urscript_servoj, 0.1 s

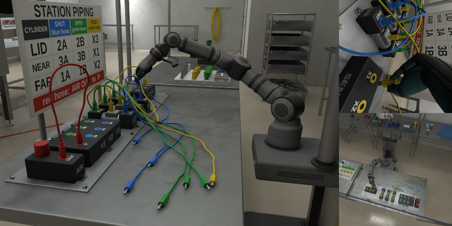R joints 35 59 92 51 -60 61 -57, 675 31 97, 53 -24 -82, 41 91 0, 2, tips 8 29 104, 13 49 105, 5 38 53. Torso joints 349. Base. Camera 295 1216 357, 19 -93 -31, -98 -20 0
servoj([0.6090, 1.0336, 1.5997, 0.8944, -1.0421, 1.0617, -0.9958])
rq_move(249)
set_thumb([0.008, 0.029, 0.104])
set_index([0.013, 0.049, 0.105])
set_middle([0.005, 0.038, 0.053])
set_torso([0.349])
set_base([0.000, 0.000, 0.0000])

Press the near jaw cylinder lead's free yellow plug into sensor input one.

servoj([0.6161, 1.0350, 1.5993, 0.9071, -1.0416, 1.0543, -0.9925])
rq_move(255)
set_thumb([0.013, 0.041, 0.101])
set_index([0.015, 0.039, 0.101])
